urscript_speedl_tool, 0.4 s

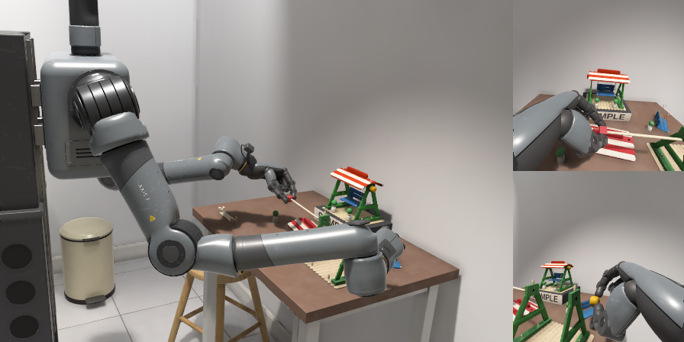R 283 473 996, -2 58 81, 75 -53 40, 3, tips 17 31 107, 25 56 109, 6 45 64, -14 43 56. L 115 468 1303, 53 72 -46, -72 9 -69, 1, tips 16 -33 123, 24 -57 125, 6 -45 63, -14 -43 56. Base. Camera 579, 1 29 96, 100 -5 0

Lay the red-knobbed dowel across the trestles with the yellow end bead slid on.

speedl(in_tool([0.000, 0.000, 0.000, 0.00, 0.00, 0.00]), a=5) # right
rq_move(255) # right
set_thumb([0.000, 0.000, 0.000]) # right
set_index([0.000, 0.000, 0.000]) # right
set_middle([0.000, 0.000, 0.000]) # right
set_ring([0.000, 0.000, 0.000]) # right
speedl(in_tool([0.012, -0.006, 0.010, 0.00, 0.00, 0.00]), a=5) # left
rq_move(255) # left
set_thumb([0.000, 0.000, 0.000]) # left
set_index([0.000, 0.000, 0.000]) # left
set_middle([0.000, 0.000, 0.000]) # left
set_ring([0.000, 0.000, 0.000]) # left
set_base([0.000, 0.000, 0.000])
